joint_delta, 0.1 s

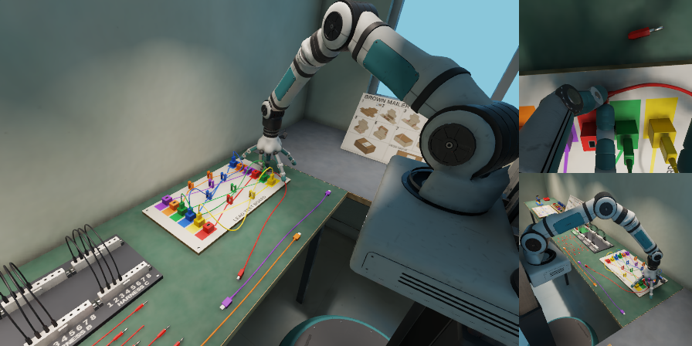R joints 30 61 80 0 39 -146, 594 -308 797, 1 0 -100, -44 90 0, 75, tips 0 -11 148, 111 -36 129, 69 94 130, -5 7 147, -110 -36 130. Torso joints 735. Base. Camera 162 532 1367, 41 -74 -54, -85 -52 7

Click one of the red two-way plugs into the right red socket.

R502506494502503496498t500500501i501501500m500500499r502497498l499500499 B500500500
